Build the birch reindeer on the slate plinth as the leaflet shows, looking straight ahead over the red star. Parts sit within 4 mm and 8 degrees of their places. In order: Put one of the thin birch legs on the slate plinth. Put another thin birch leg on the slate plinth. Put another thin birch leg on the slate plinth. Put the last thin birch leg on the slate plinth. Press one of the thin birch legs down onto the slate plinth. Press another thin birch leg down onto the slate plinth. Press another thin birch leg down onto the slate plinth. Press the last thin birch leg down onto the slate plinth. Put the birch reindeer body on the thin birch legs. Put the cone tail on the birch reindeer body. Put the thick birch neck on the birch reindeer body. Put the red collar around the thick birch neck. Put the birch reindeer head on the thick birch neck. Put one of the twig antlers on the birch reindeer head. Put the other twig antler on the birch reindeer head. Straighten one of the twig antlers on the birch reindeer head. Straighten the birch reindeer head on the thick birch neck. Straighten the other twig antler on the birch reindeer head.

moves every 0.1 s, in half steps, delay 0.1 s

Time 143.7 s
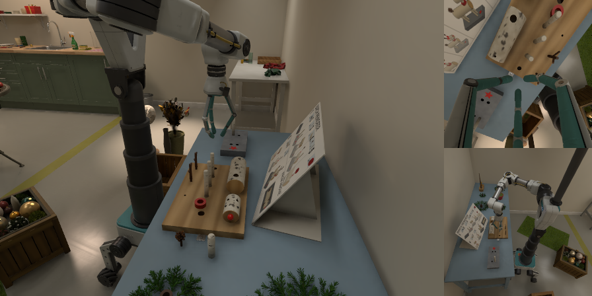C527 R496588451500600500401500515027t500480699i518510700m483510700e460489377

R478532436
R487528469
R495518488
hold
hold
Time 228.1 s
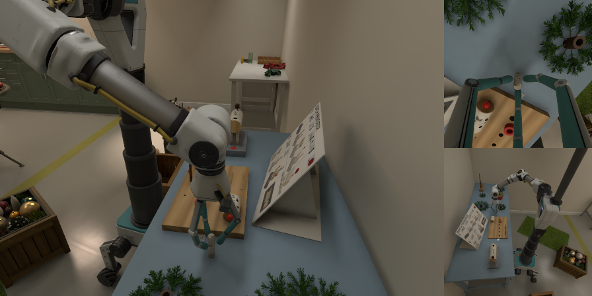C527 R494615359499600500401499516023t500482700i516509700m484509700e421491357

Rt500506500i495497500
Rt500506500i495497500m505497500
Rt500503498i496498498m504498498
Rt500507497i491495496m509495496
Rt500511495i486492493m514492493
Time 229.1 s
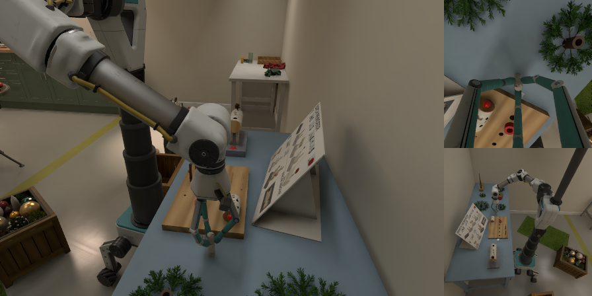C527 R494614359499600500401499516013t500488699i511507699m488507699e420490357

R510420566e497468497
R515422597e504466499
R517430619e524470503
R519442632e535478509
R519452638e549480511
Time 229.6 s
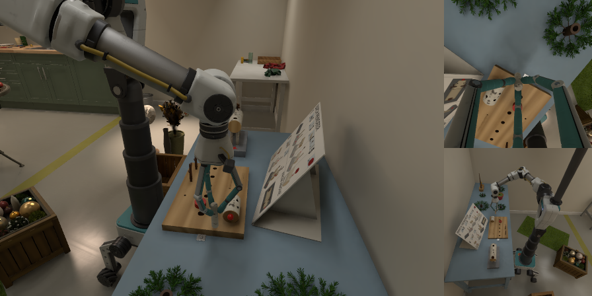C527 R496599372500600500401500516013t500488699i511507699m488507699e419483357

R522458641e558482516
R521464643e567486521
R521466645e570490524
R519466645e576486531
R521466645502500501500e581488536
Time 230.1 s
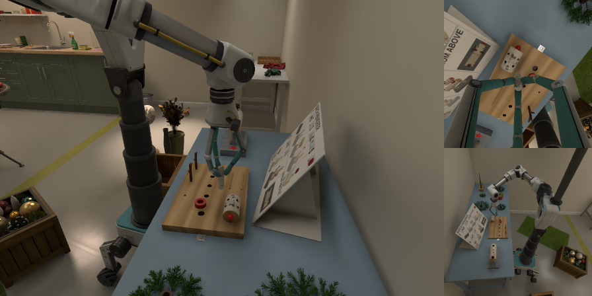C527 R500591401499600500401499516013t500488699i511507699m488507699e432479360

R520466643e587486544
R520468643
R520466643
R521468643
R521468643
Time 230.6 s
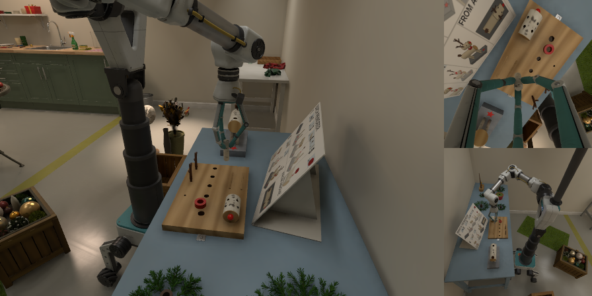C527 R505584430499600500401499516013t500488699i511507699m488507699e451476370

R521468643e590488579
R520466643
R521466643
R520468643
R520470643
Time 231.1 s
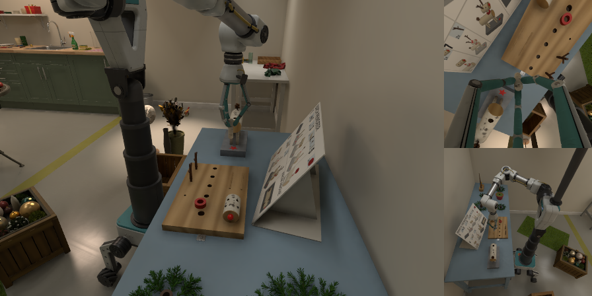C527 R510578459499600500401499516013t500488699i511507699m488507699e470474387

R520470643
R520472643e565494613
R519476636
R517484623
R513496597
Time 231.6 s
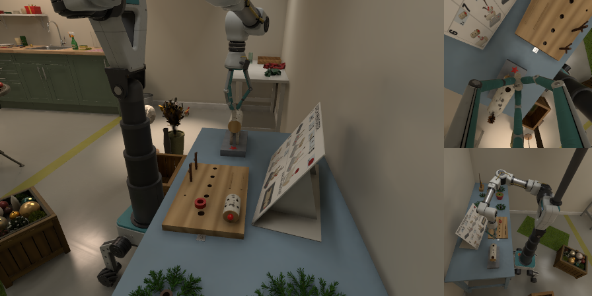C527 R514572488499600500401499516013t500488699i511507699m488507699e485472409

R507510563
R502514532
R500510513
hold
hold
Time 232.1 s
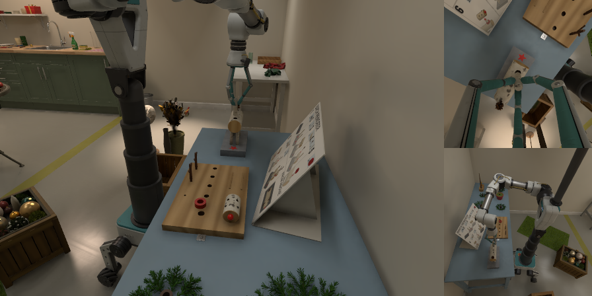C527 R516573501499600500401499516013t500488699i511507699m488507699e490474421

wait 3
R499500502t500510497i486492494m515492494
hold
hold
R500502500499500502500
R501504498501500504500
R501506496502500507500
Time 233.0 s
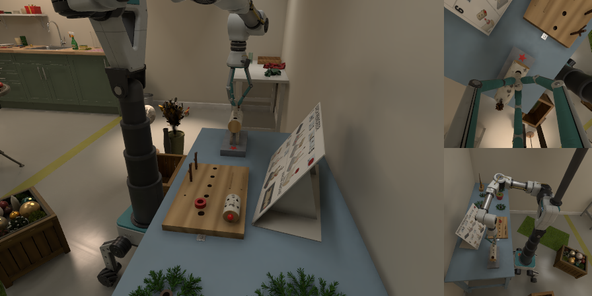C527 R516574501499600501401499516013t500488699i511506699m489507699e490475420

R501506498
R500506500
R499506504
R499508504
R499510504
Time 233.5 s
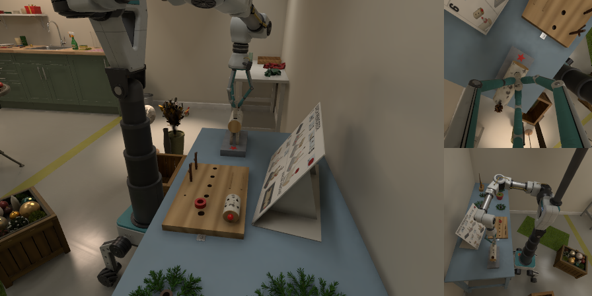C527 R517575500496600502401496516013t500488699i511506699m489507699e489477420

R499512502
R499512502
R497512503
R497512503
R497514503
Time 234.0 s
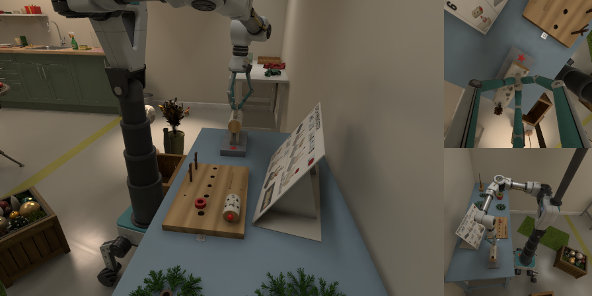C527 R517578500496600502401496516013t500488699i511506699m489507699e490478420

R499514502i485493494m514491494
R499514502
R499512502
hold
hold
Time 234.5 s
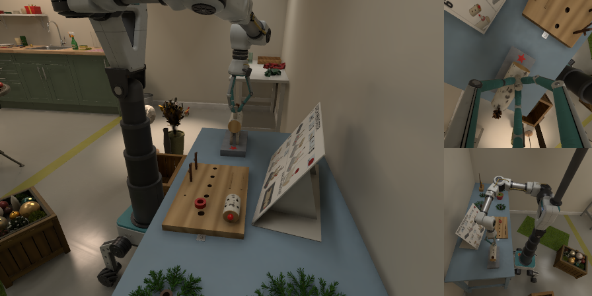C527 R517581500496600502401496516013t500488699i511507699m488507699e490480421

hold
Rt500509497i486493495m514492495
Rt500504499i493497498m507496498
Rt500499500i501500500m499500500
Ri501500500m499500500
Rt500498500i501501500m499501500
Rt500498500i501501500m499501500
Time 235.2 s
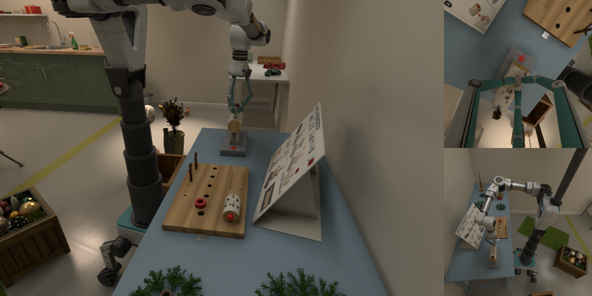C527 R517582500496600502401496516016t500486699i512507700m487508700e490480421

Rt500497500i503502500m497502500
Rt500491500i508504500m492504500
Rt500486500i512506500m488507500
Rt500486500i512507500m489506500
Rm493504500
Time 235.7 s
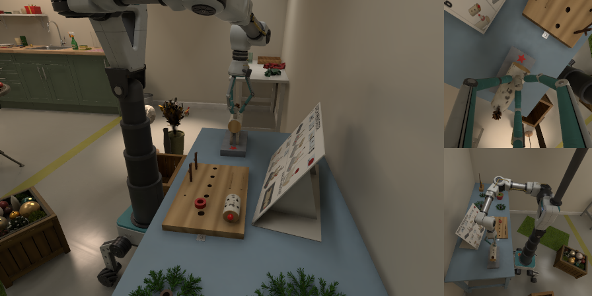C527 R517582500496600502401496516034t500476699i520512700m479512700e490480421

Ri504502500
hold
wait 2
R499486504
R499468502
R499454497
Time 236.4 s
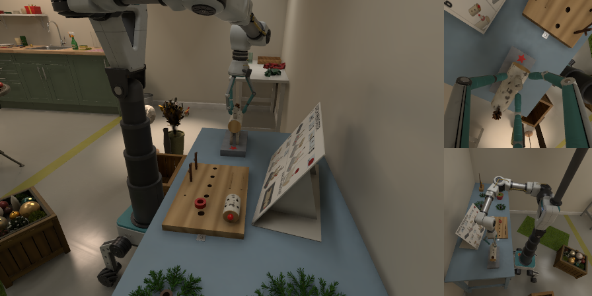C527 R517581500496600502401496516051t500468699i528516700m472516700e490480421

R496450486
R486464464
R477482434
R468506404
R459524384499500497500
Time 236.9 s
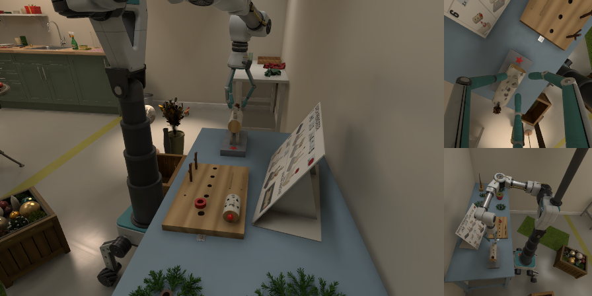C527 R515574495496600502401496516051t500468699i528516700m472516700e487475415

R456536375e440504391
R455544372e435506395
R455548372
R454552374
R454550374498500499500
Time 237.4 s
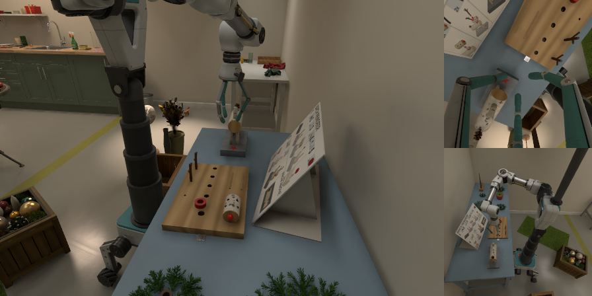C527 R507581470498600502401497516051t500468699i528516700m472516700e475476393

R454550374
R456550375e407514416
R456550375498500499500e405514422
R456552375e404512427
R454552374499500497500
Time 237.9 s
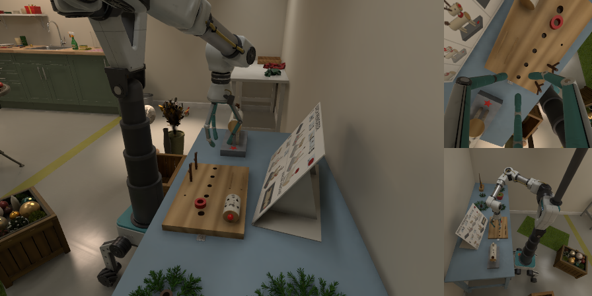C527 R498592443498600501401498516051t500468699i528516700m472516700e458480375

R454552374
R454554374
R457554377498500499500
R460556382e400532460
R464554402496500499500e419536472
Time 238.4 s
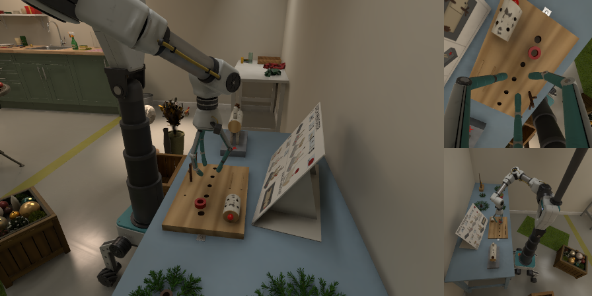C527 R489603416499600501401499516051t500468699i528516700m472516700e436484362

R473548426e439530481
R482534457e469520492
R492518480e483506495
R497506495
hold
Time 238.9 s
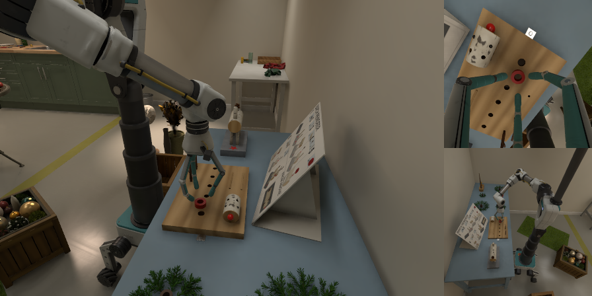C527 R484613401500600500401500516051t500468699i528516700m472516700e425489358

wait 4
R499496504
hold
hold
hold
R499514504
R501532504
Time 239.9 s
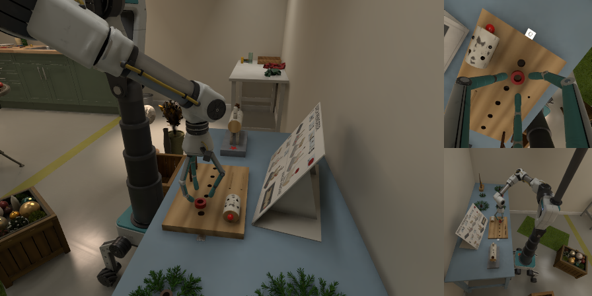C527 R484613401500600500401500516051t500468699i528516700m472516700e426489358

R499546504
R499548502
R499532502
hold
hold
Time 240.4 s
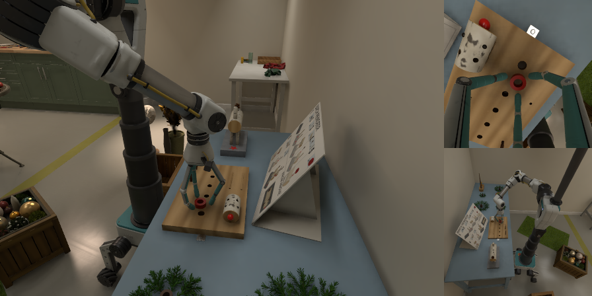C527 R484621401499600500401499516051t500468699i528516700m472516700e429493360

hold
Rt500503500i497498500m503498500
Rt500505500i495497500m505497500
hold
Rt500505500i495497500m505497500
Rt500505500i495497500m505497500
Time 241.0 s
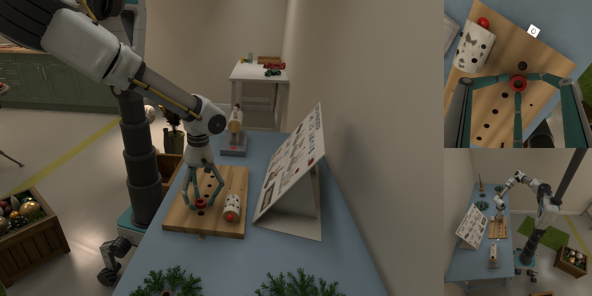C527 R484621401500600500401500516042t500472699i524514700m476513700e429493360

Rt500505500i495497500m505497500
Rt500505500i495497500m505497500
Rt500501500i499499500m501499500
Rt500504499i494497498m507496498
Rt500508498i488494496m512493496
